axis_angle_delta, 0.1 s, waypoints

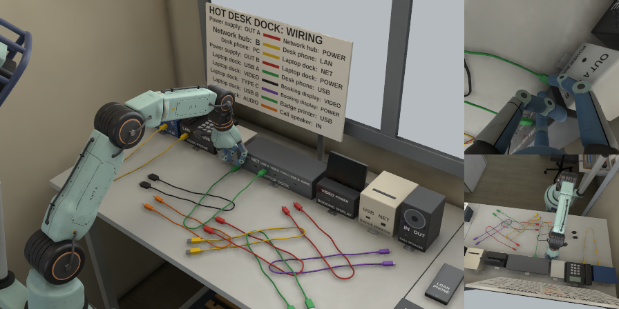R 616 -49 42, 12 0 -99, 99 -2 12, 31, tips 0 28 102, 18 10 147, -18 11 146. Base. Camera -504 -1129 1179, 59 56 -58, 65 -75 -7

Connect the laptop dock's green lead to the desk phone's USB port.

position: 0.0 0.0 -0.7; rotation: 0.02 0.94 -0.34 0.4; gripper: 3.0; thumb: 0.0 0.0 -0.2; index: 0.0 0.0 -0.1; middle: 0.0 0.0 0.0
base: -0.1 0.0 0.0
